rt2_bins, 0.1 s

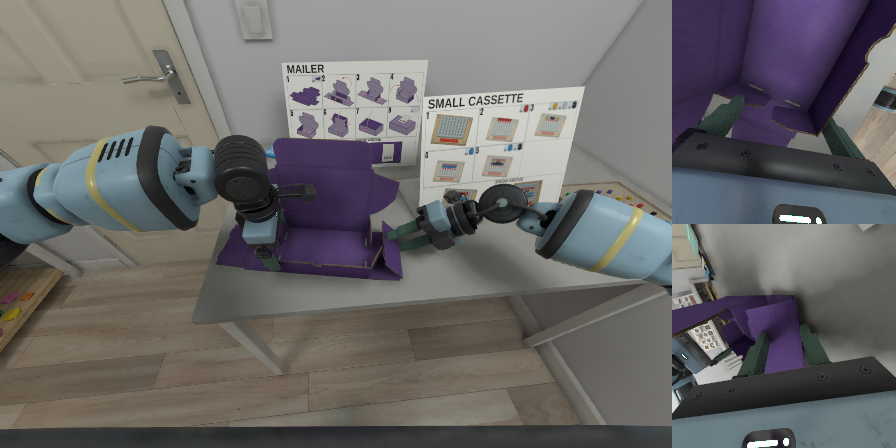R 536 -148 33, 11 75 -65, 0 -66 -76, 44. L 514 126 63, 17 -1 -99, -98 -5 -17, 106. Base. Camera 216 -1 450, 67 0 -74, 0 -100 0

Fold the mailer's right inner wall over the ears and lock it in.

0 128 129 133 129 125 128 154 128 128 128 128 128 128 11 128 128 128
